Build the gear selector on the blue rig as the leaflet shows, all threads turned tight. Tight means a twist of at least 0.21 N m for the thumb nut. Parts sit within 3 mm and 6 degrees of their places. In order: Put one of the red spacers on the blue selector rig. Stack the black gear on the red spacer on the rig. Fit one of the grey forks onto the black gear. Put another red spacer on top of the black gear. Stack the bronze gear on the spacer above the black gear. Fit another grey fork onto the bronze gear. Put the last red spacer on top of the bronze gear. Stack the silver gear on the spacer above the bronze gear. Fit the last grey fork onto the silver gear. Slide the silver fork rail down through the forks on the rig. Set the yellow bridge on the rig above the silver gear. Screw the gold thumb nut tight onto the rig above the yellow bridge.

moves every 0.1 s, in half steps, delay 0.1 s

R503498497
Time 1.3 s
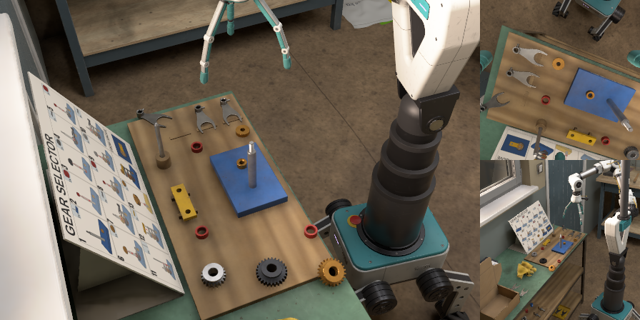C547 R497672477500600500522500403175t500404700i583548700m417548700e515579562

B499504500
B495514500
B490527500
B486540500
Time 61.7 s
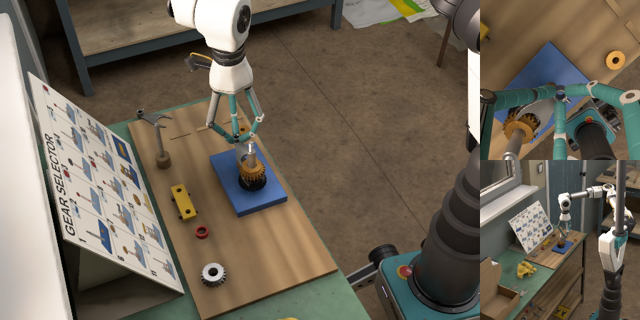C547 R494705453502600501581498559011t500488699i511506698m490506698e525623535

R516498469t500512496m517491493
R511498478i483489493
Rm516491493
hold
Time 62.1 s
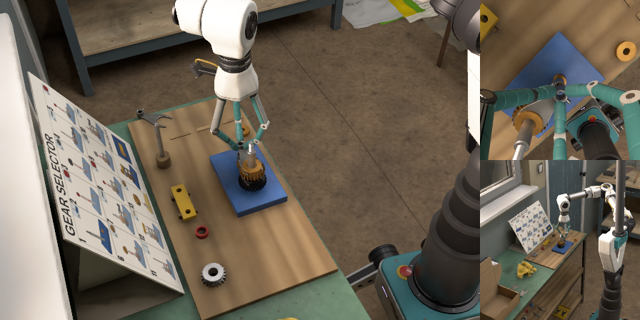C547 R496705448502600501581498559011t500488699i511507698m490506698e523622531

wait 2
Rt500509497i487492495m512493495
Rt500503499i496497498m504498498
Rt500499500i501500500m499500500
Rt500499500i501501500m499501500
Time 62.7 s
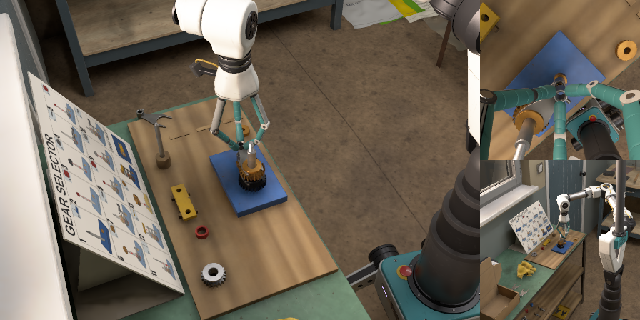C547 R496705448502600500581498559012t500488699i512507699m490506699e523622531

Rt500498500i501501500m499501500
Rt500499500
R503494497t500498500i501501500m498501500
R503476497
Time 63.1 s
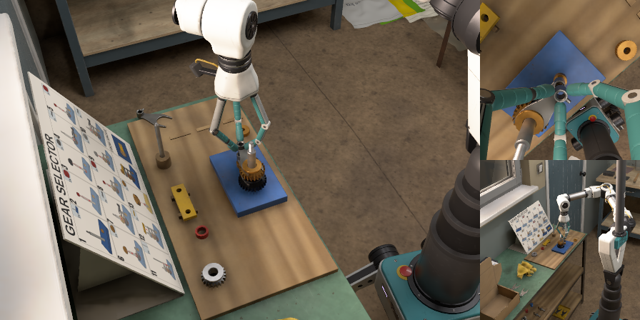C547 R496705448502600500581498559016t500486699i513508699m488507699e523622531

R503452497t500498500i501500500m498501500
R500426497t500498500i501500500m498501500
R495414497501502502500t500496501i503501501m496502501
R475428489500506500500t500491501i507504501m492504501
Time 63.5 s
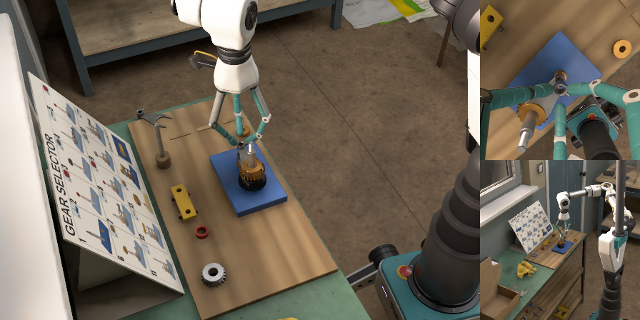C547 R496698448502600500581499559020t500483699i514508699m486508699e524619531

R454456478500508500500
R423488463500514500500i505503500
R403512445501520502500e469508425
R401532424500524503500e463516401
